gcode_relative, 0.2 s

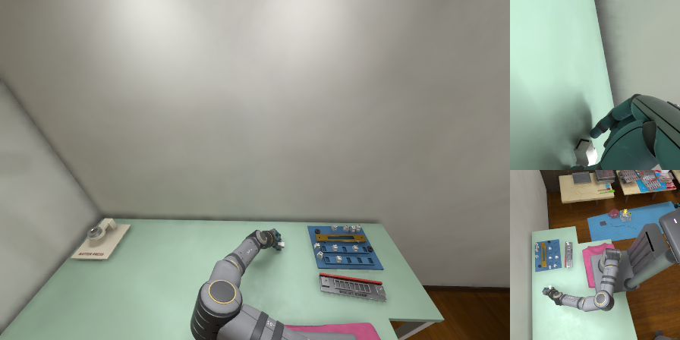R 513 66 812, -6 -57 -82, 100 -9 0, 24, tips 12 14 104, 12 65 105, 5 36 62. Base. Camera 27 163 1576, 81 3 -58, 3 -100 0

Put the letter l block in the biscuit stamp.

G91 G1 X0.1 Y-0.8 Z-0.6 A0.0 B0.0 C0.0 S23.9
M100 (index) 1.0 0.7 0.0
